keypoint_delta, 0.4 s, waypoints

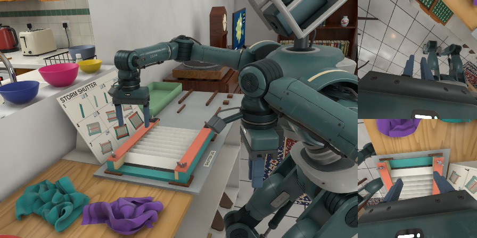R -171 404 942, -1 100 0, -98 -1 21, 80. L 137 363 534, 0 100 0, -1 0 100, 18. Base. Camera 616, -2 39 92, 100 5 0

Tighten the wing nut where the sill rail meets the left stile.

R511489495502498501502500501 L499500500501499500500499500 B500500500
